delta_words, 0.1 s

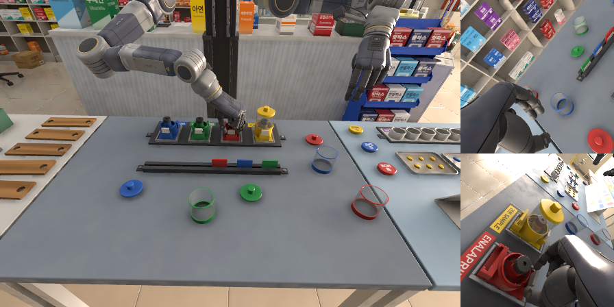R 12 392 591, 0 100 0, 100 0 -3, 17, tips 15 24 124, 15 69 126, 6 44 67, -10 42 59, -22 41 53. L 336 242 558, 0 100 0, 36 0 93, 29, tips 15 -25 125, 23 -69 126, 6 -69 125, -10 -40 66, -21 -39 60. Base. Camera 445, 1 64 77, 100 -2 0

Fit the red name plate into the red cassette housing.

R right 0 close 1t500499500i500500500m500499504r500499504l501499504 L right 0t500500500i500500500m500500500r500500499l500500500 B500500500
